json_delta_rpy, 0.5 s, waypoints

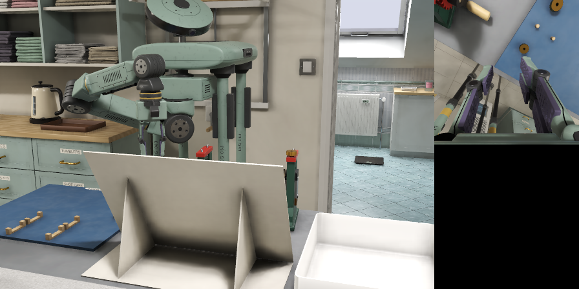R 570 79 1029, 1 0 -100, 57 -82 0, 40. Base. Camera 1814 730 1358, -92 -33 -22, -34 94 -1

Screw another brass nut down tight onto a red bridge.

{"arm": {"position": {"x": -7.5, "y": -89.0, "z": -107.5}, "rotation": {"roll": 0.1, "pitch": 0.2, "yaw": 27.9}}, "base": {"forward": 0.0, "left": -0.2, "turn_left": 0.0}}
